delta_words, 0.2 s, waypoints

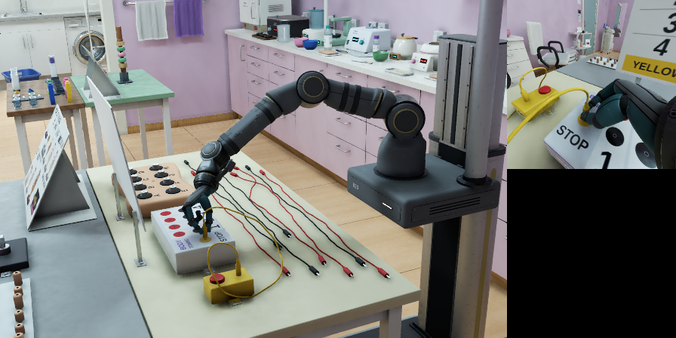R -144 610 1277, 32 75 -58, -85 -4 -53, 0, tips 13 31 103, 14 50 105, 6 38 53. Base. Camera 1456, -1 34 94, 100 4 0

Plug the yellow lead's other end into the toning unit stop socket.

R down 4 open 1t502524489i504477488m500500499 B500500500
